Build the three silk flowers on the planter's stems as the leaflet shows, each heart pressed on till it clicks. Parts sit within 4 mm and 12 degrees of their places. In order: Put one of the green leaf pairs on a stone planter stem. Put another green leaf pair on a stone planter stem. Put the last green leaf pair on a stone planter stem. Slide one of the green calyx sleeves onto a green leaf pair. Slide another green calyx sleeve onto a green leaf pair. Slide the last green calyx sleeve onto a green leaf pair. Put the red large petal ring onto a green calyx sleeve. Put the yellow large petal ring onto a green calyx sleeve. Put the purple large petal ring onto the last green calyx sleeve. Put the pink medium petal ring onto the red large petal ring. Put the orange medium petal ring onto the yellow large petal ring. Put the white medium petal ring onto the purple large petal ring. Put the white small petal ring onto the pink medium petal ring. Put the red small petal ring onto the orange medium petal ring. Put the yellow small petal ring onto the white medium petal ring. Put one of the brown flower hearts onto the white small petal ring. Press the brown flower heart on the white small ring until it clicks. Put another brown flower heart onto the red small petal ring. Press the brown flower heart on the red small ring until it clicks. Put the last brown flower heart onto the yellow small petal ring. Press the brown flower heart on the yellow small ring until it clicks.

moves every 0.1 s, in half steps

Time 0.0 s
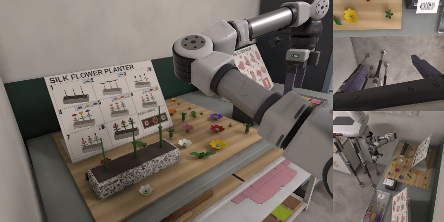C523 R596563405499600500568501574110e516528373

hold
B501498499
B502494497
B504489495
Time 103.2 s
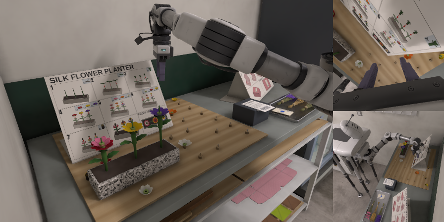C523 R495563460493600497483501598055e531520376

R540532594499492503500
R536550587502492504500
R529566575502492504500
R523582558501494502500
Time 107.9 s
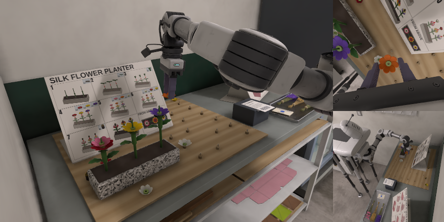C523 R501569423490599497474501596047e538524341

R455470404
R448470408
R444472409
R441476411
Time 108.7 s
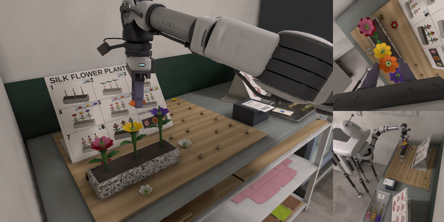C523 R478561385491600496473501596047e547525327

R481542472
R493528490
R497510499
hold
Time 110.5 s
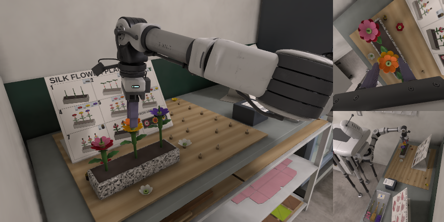C523 R475572382490599496473501596047e547530324

hold
hold
R500496500
R500480500
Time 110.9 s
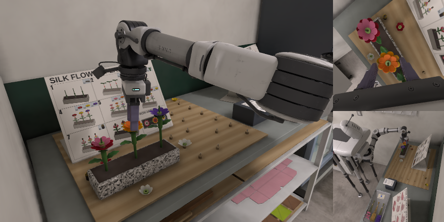C523 R475574382490599496473501596056e547531324

R503462501
R511448508
R523446518
R544460538501500497500
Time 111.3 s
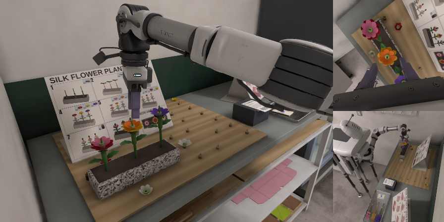C523 R478564383490599496473501596056e548526325

R566482554502500495500
R577502562
R578516564500500496500
R577530562502500495500
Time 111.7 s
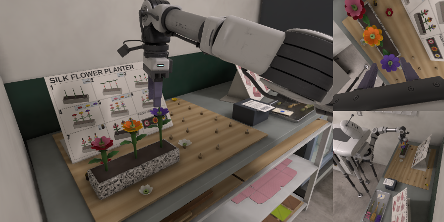C523 R493563395493600497473501596056e548523326

R574540561502500495500
R566554554502500495500
R560566550502500495500
R550578540504500494500e487524505
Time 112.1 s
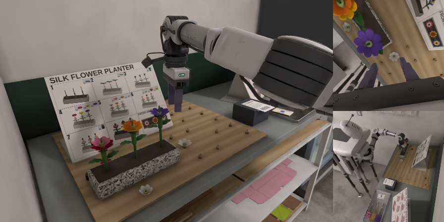C523 R507574407496600498473501596056e546526327

R541586531502500495500
R527592522502500495500
R520592517
R511578508
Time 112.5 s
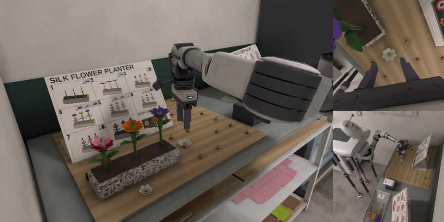C523 R514593412500600499473501596056e543534327

R504558503502500499500
R500532500
hold
hold
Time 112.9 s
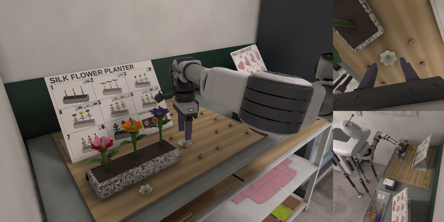C523 R515601413500600500473500596056e542538327

hold
R500516500
R500534500
R500542500
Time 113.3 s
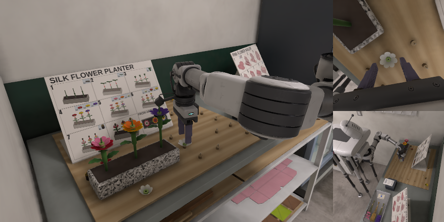C523 R515606413500600499473501596056e541539327

R500538500
R500524500
R500508500
hold
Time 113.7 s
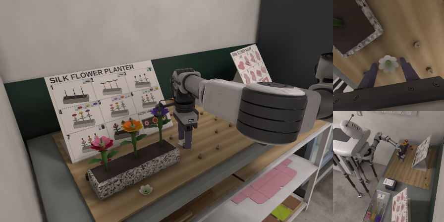C523 R515610413500600500473500596056e541542327

R500498500500500500497
R500500500500500500496
hold
hold
hold
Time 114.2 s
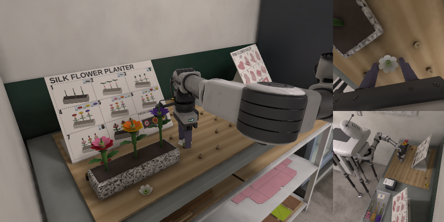C523 R515610413500600500473500596052e541542327

R500500500500500500497
hold
R500500500500500500497
hold
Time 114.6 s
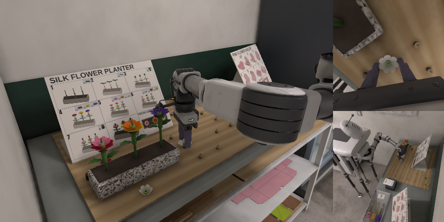C523 R515610413500600500473500596046e541542327

R500500500500500500497
R500498500
R500484500
R500466500500500500496
R500442500500500500508
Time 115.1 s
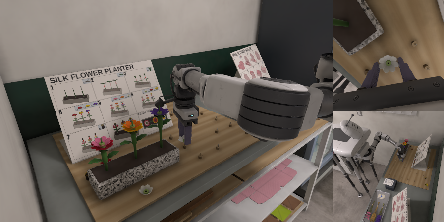C523 R515605413500600500473500596046e541540327

R499424498
R496408497
R495400496
R492396493
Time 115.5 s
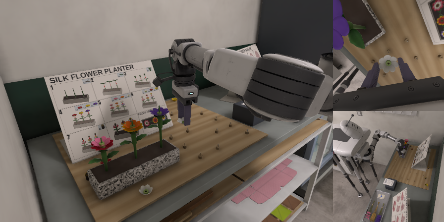C523 R514585412500600500473500596046e544532327

R487396489
R479400481
R471408474
R458424463
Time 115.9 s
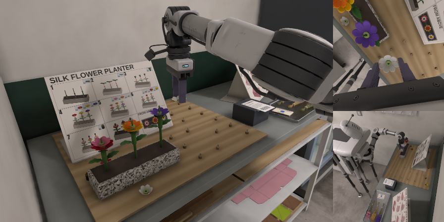C523 R510567409500600500473500596046e547524328

R449446454500502500500
R441470447
R439488448e504500494
R454510458
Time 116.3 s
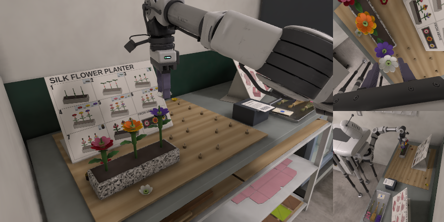C523 R496559397501600500474500597046e548523327

R471524474498500501500
R487520489
R496508497
hold
hold
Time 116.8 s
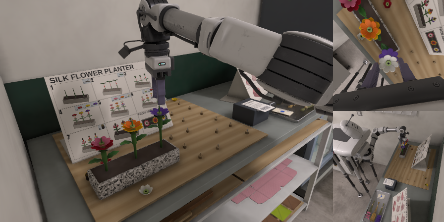C523 R494562395500600499474501597046e548524326

hold
hold
R501500502
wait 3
R500502500
hold
R500506500
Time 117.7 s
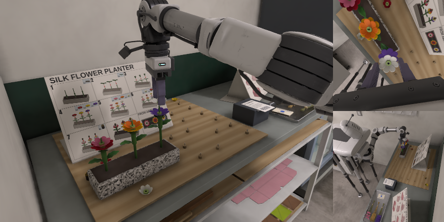C523 R494562395500600499474501597046e548524326

R500508500
R498512501
R498512501
R500508500
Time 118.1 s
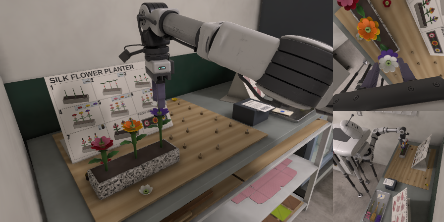C523 R494565395500600499474501597046e547526326

hold
R500500500
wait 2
R500516500
R500528500500500500510
